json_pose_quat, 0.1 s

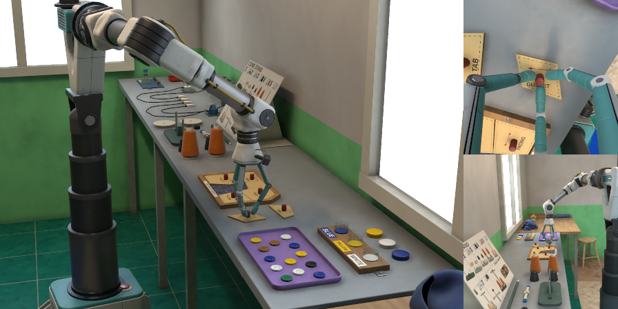R 327 -540 24, 0 -1 -100, -95 30 0, 18, tips 0 -15 199, 13 7 199, -14 8 199. Base. Camera -458 -2201 758, 39 87 -30, 91 -41 0
{"arm": {"position": [0.327, -0.540, 0.024], "rotation": [0.003, 0.593, -0.806, 0.001], "gripper": 0.018, "thumb": [0.000, -0.015, 0.199], "index": [0.013, 0.007, 0.199], "middle": [-0.014, 0.008, 0.199]}, "base": [0.000, 0.000, 0.000]}

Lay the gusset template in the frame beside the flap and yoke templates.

{"arm": {"position": [0.328, -0.540, 0.021], "gripper": 0.010, "thumb": [0.000, -0.010, 0.199], "index": [0.009, 0.005, 0.199], "middle": [-0.010, 0.006, 0.199]}}
